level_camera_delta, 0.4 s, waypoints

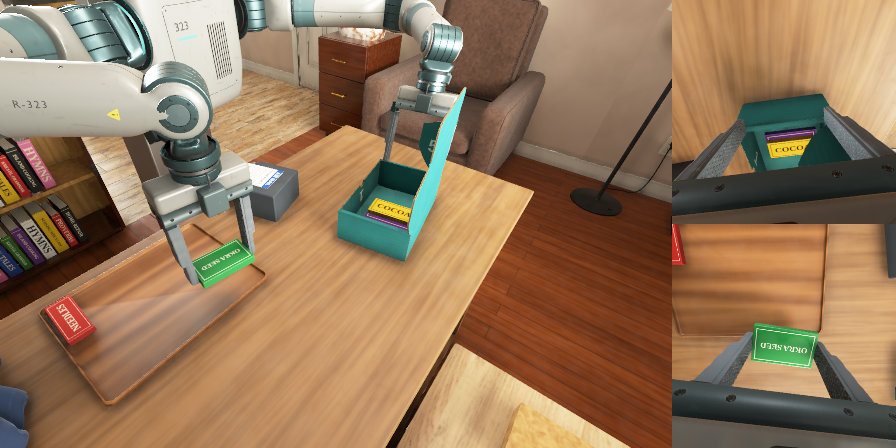R -177 413 383, -1 100 0, 74 1 68, 89. L 195 435 737, -12 96 -24, 90 0 -44, 118. Base. Camera 522, 1 66 76, 100 -2 0

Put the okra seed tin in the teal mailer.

R619496589500485499497 L499513500501500500501 B500500500
